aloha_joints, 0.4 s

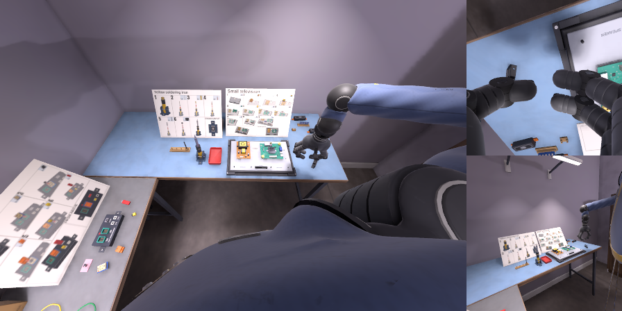R joints 97 92 -114 136 -81 -22 88, 411 -561 915, 9 -14 -99, 70 71 -4, 16, tips 0 -20 159, 15 18 160, -15 19 160. Torso joints 767. Base. Head -22 54. Camera 121 -37 1573, 54 -21 -81, -37 -93 -1
[1.701, 1.614, -1.983, 2.379, -1.416, -0.378, 1.533, 0.11, 0.000, -0.020, 0.159, 0.015, 0.018, 0.160, -0.015, 0.019, 0.160, 0.767, 0.000, 0.000, 0.000, -0.384, 0.944]

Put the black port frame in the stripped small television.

[1.650, 1.749, -1.953, 2.274, -1.308, -0.473, 1.394, 0.11, 0.000, -0.020, 0.159, 0.015, 0.019, 0.161, -0.015, 0.019, 0.161, 0.767, 0.000, 0.000, 0.001, -0.384, 0.944]
